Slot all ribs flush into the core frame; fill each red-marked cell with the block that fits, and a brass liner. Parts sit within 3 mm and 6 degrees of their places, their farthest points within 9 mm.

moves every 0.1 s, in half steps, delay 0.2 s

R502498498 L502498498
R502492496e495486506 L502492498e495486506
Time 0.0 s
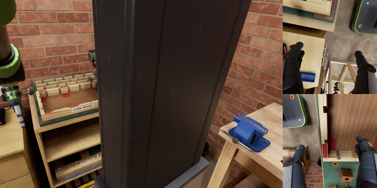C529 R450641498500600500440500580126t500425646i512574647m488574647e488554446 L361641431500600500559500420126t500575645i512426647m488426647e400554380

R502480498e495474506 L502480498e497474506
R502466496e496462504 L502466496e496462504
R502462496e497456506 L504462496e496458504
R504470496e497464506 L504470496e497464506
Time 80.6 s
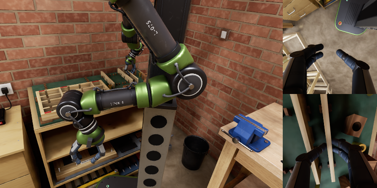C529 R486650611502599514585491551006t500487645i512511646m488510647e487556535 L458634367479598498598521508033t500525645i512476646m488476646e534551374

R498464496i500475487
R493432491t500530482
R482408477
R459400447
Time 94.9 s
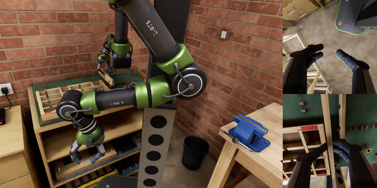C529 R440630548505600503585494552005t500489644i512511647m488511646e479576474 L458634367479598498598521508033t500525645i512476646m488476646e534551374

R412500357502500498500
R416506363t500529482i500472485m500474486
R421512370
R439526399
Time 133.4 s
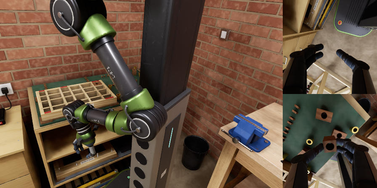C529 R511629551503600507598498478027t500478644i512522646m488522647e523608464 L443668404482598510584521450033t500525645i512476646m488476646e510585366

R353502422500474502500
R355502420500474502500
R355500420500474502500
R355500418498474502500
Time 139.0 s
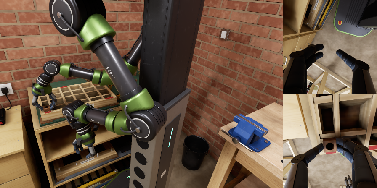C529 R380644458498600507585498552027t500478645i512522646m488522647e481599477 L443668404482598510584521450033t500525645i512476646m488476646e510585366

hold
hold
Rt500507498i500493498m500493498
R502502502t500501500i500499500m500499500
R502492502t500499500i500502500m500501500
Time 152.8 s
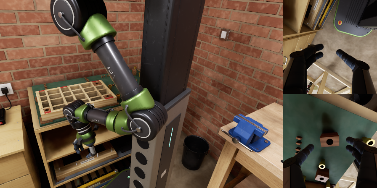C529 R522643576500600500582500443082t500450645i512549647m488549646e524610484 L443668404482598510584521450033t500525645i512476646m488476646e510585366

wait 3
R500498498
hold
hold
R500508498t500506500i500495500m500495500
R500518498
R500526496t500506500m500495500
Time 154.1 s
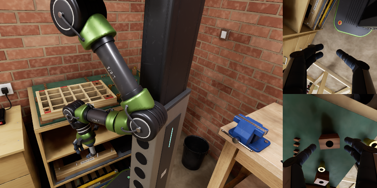C529 R522648575500600500582500443067t500458645i512542647m488542646e524610482 L443668404482598510584521450033t500525645i512476646m488476646e510585366

Rt500505500i500495500m500495500
Rt500505500i500495500m500495500
Rt500505500i500495500m500495500
Rt500505500i500495500m500495500
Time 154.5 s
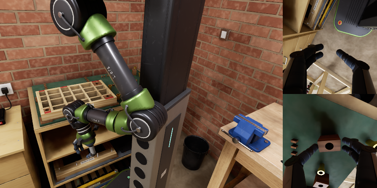C529 R522649575500600500582500443056t500464645i512537647m488537647e523610482 L443668404482598510584521450033t500525645i512476646m488476646e510585366

Rt500502500i500498500m500498500
Rt500508499i500494499m500494499
Rt500515497i500489498m500489498
Rt500517496i500487498m500487498
R500496500t500517496i500486498m500486498
R500484500i500485497
R498466500
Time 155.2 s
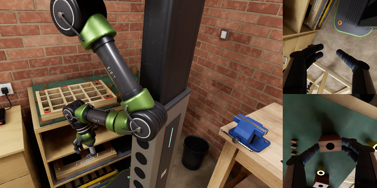C529 R522650575500600500582500443051t500467645i512535647m488535646e523610482 L443668404482598510584521450033t500525645i512476646m488476646e510585366

R490436497500494500500
R477410490502486500500
R450402476508466497500
R425412462518446497500
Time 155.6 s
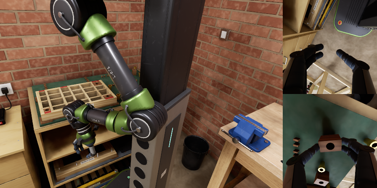C529 R522643575500600500583500444051t500467645i512535647m488535647e524610483 L443668404482598510584521450033t500525645i512476646m488476646e510585366

R412440455528430494500
R412464453536424493500
R416484457540422493500
R422494460541422491500
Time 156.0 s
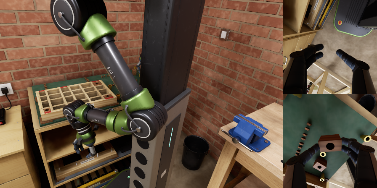C529 R511630570501599511596502471051t500467645i512535647m488535647e524609479 L443668404482598510584521450033t500525645i512476646m488476646e510585366

R425498462541420491500
R427500462541420489500
R427500462539420487500
R427500462537420485500
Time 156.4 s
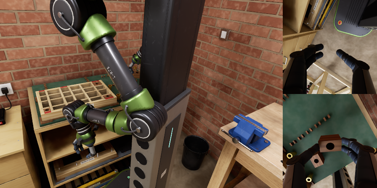C529 R496629564496593535598497520051t500467645i512535647m488535647e526608468 L443668404482598510584521450033t500525645i512476646m488476646e510585366

R425500462537420483500
R425502462537420483500
R423502462537420483500
R423502462537420481500
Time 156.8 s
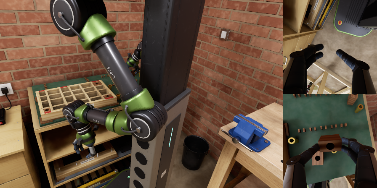C529 R484629558485585550579480558051t500467645i512535647m488535647e530607463 L443668404482598510584521450033t500525645i512476646m488476646e510585366

R421500462537418481500
R420500460534418479500
R419500463534420479500
R419500463534420479500
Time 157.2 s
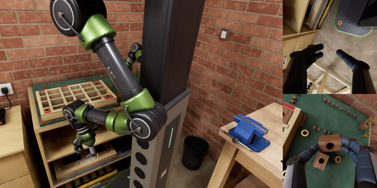C529 R471629552470576557544458580051t500467645i512535647m488535647e535607463 L443668404482598510584521450033t500525645i512476646m488476646e510585366

R417502463534420477500
R416500461534420477500
R414500461534420475500
R416500461534420475500
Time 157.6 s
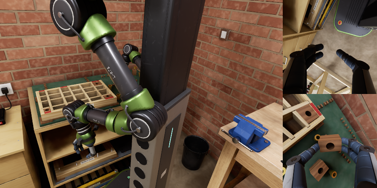C529 R457629546454570554501439580051t500467645i512535647m488535647e537608469 L443668404482598510584521450033t500525645i512476646m488476646e510585366

R415500463534422473500
R415500463536422473500
R415498463538422475500
R414498461538422475500
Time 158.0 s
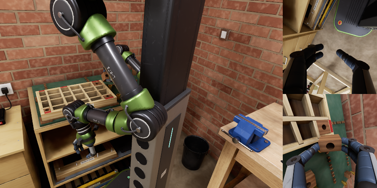C529 R443629540442568544460429558051t500467645i512535647m488535647e533609477 L443668404482598510584521450033t500525645i512476646m488476646e510585366

R414498461540424477500
R414498461542424478500
R415500463544424478500
R417500463544424478500
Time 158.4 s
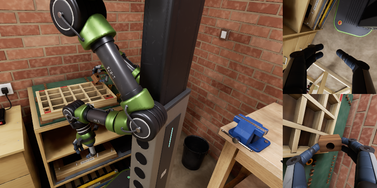C529 R431629534435568534435427523051t500467645i512535647m488535647e526610483 L443668404482598510584521450033t500525645i512476646m488476646e510585366

R417498463544426478500
R417498463544426478500
R417498463544426476500
R417498463544426474500
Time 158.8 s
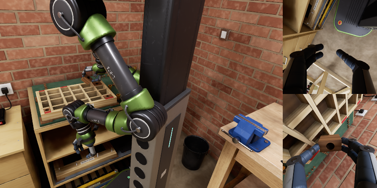C529 R417629528432569523427436476051t500467645i512535647m488535647e518609486 L443668404482598510584521450033t500525645i512476646m488476646e510585366

R417496465544426470500
R419496465541426466500
R421496466539428463500
R423496466535428459500
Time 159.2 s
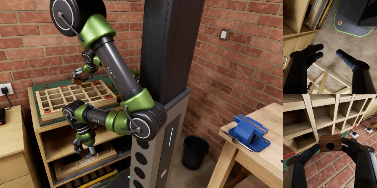C529 R404629522435575513438457434051t500467645i512535647m488535647e507608487 L443668404482598510584521450033t500525645i512476646m488476646e510585366

R425496468530430455500
R429496470526430450500
R431496470522430446500
R431496472517430444500
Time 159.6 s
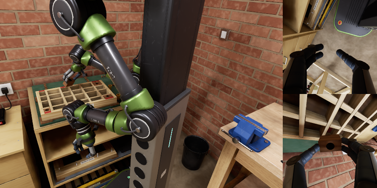C529 R390629516454589504467487406051t500467645i512535647m488535647e491604488 L443668404482598510584521450033t500525645i512476646m488476646e510585366

R431494472514430447500
R429494470510428449500
R419496465506424455500
R406498458505422463500
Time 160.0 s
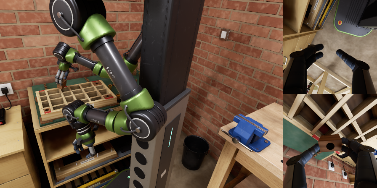C529 R379629512482598500504500400051t500467645i512535647m488535647e473595488 L443668404482598510584521450033t500525645i512476646m488476646e510585366

R392502451504428478500
R387510449503440490500
R406522456500458498500
R435532469
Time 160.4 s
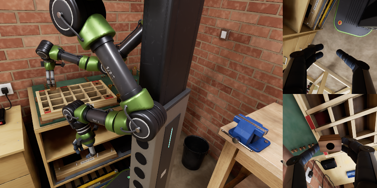C529 R363630504500600499543499410051t500467645i512535647m488535647e456581486 L443668404482598510584521450033t500525645i512476646m488476646e510585366

R466528483
hold
hold
hold
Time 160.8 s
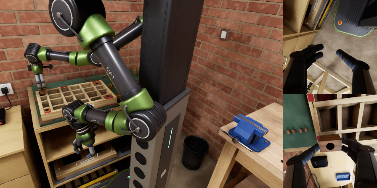C529 R354635500501600499552499415051t500467645i512535647m488535647e449573485 L443668404482598510584521450033t500525645i512476646m488476646e510585366

hold
R502500500
hold
hold
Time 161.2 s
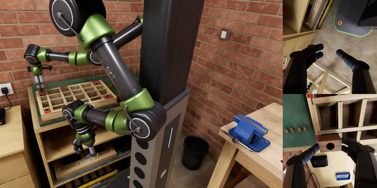C529 R354635500500600498552499415051t500467645i512535647m488535647e449573485 L443668404482598510584521450033t500525645i512476646m488476646e510585366

hold
R504500500500498500500
R504504500
R504508500
R504510500
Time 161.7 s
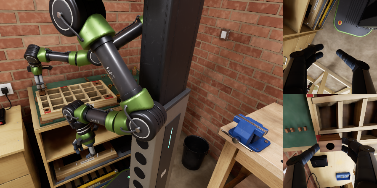C529 R354636500500600499553499415051t500467645i512535647m488535647e449573485 L443668404482598510584521450033t500525645i512476646m488476646e510585366

R504510500
R502510500
R502512500
R502512502
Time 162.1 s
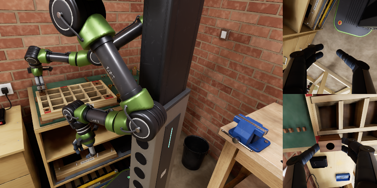C529 R354637500500600498553499415051t500467645i512535647m488535647e449573485 L443668404482598510584521450033t500525645i512476646m488476646e510585366

R504512502
R504512502
R504512500
R502512500
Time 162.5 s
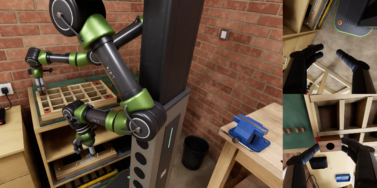C529 R354640500500600499553499415051t500467645i512535647m488535647e449573485 L443668404482598510584521450033t500525645i512476646m488476646e510585366

R502512500
R502512500
R504512500
R502512500
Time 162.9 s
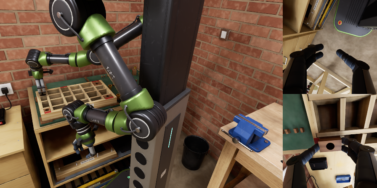C529 R354642500500600498553499415051t500467645i512535647m488535647e449572485 L443668404482598510584521450033t500525645i512476646m488476646e510585366

R502510500
R502508500
hold
hold
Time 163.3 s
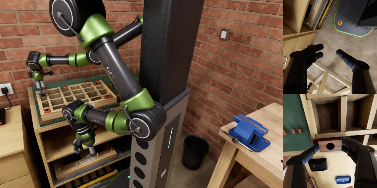C529 R354644500500600498553499415051t500467645i512535647m488535647e448572485 L443668404482598510584521450033t500525645i512476646m488476646e510585366

hold
Rt500512498i500490499m500489498
R502500502t500504500i500496500m500496500
R504490502500500502500t500499500i500501500m500501500
R511478507t500498500i500502500m500502500
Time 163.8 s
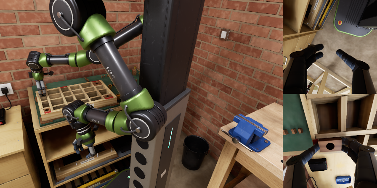C529 R354644500500600498553498415052t500466645i512535647m488535647e448571485 L443668404482598510584521450033t500525645i512476646m488476646e510585366

R532464527500504502500t500497500i500503500m500503500
R558458551500508500500t500496500i500504500m500504500
R591466579500518500500t500494500i500504500m500504500
R613478599500528500500i500502500
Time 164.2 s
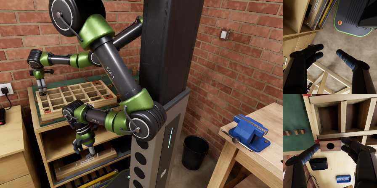C529 R359639505499600498551499414059t500462645i512539647m488539647e453578486 L443668404482598510584521450033t500525645i512476646m488476646e510585366

R626490610500538500500m500501500
R630496614500548498500
R630498616500554498500
R630498616500556498500
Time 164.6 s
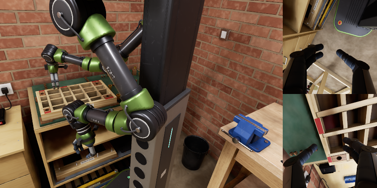C529 R378637522499600498531499405065t500459645i512540647m488540647e467590492 L443668404482598510584521450033t500525645i512476646m488476646e510585366

R630500614502558498500
R628500614502558498500
R628500614502558498500
R628498616500558498500
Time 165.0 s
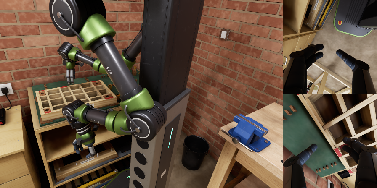C529 R399637541499600499500499400065t500458645i512540647m488540647e479597497 L443668404482598510584521450033t500525645i512476646m488476646e510585366

R630500614500558498500
R630498614500558498500
R630500614502558498500
R628498614502558498500
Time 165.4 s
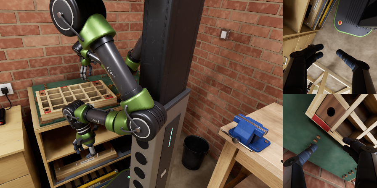C529 R419637560499600499468498405065t500458645i512540647m488540647e487600503 L443668404482598510584521450033t500525645i512476646m488476646e510585366

R628500614502558498500
R628498614500558498500
R628498614502556498500
R628498614502556498500
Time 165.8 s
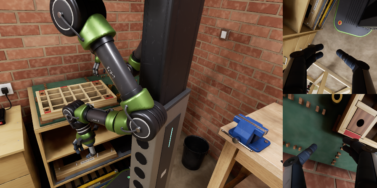C529 R439637578499600499439499421065t500458645i512540647m488540647e493601509 L443668404482598510584521450033t500525645i512476646m488476646e510585366

R628500612502556498500
R628500612500558498500
R628498612500558498500
R628498614500558498500
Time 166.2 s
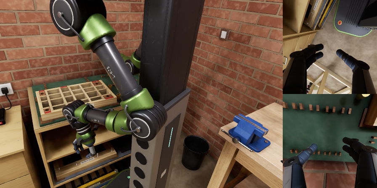C529 R460637597500600499418499443065t500458645i512540647m488540647e496599518 L443668404482598510584521450033t500525645i512476646m488476646e510585366

R628498614502554500500
R628500612502548500500
R623504608502538500500
R615512599500526498500
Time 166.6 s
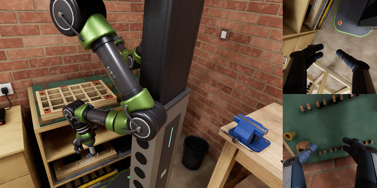C529 R478638613499600499406499467065t500458645i512540647m488540647e500593531 L443668404482598510584521450033t500525645i512476646m488476646e510585366

R588526573502516498500
R556536545
R528532520
hold
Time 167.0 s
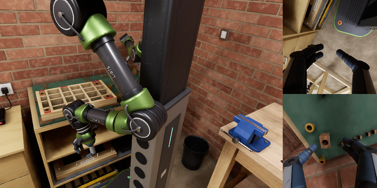C529 R493642627500600499402500479065t500458645i512540647m488540647e504587542 L443668404482598510584521450033t500525645i512476646m488476646e510585366

hold
R502500498500500500500
hold
hold
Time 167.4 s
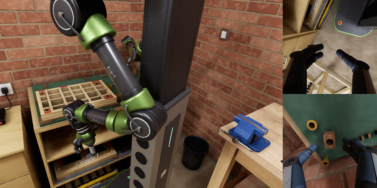C529 R494644628500600500402500479065t500458645i512540647m488540647e504586542 L443668404482598510584521450033t500525645i512476646m488476646e510585366

hold
R500506496t500505500i500495500m500495500
R500516496
R500522496t500505500i500495500m500495500
R500524498t500505500i500495500m500495500
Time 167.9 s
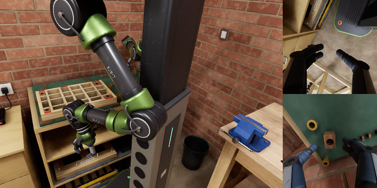C529 R495645628500600499402500479061t500460645i512538647m488539647e504586543 L443668404482598510584521450033t500525645i512476646m488476646e510585366

R500520498t500505500i500495500m500495500
R500516498t500505500i500495500m500495500
Rt500505500i500495500m500494500
Rt500505500i500494500m500494500
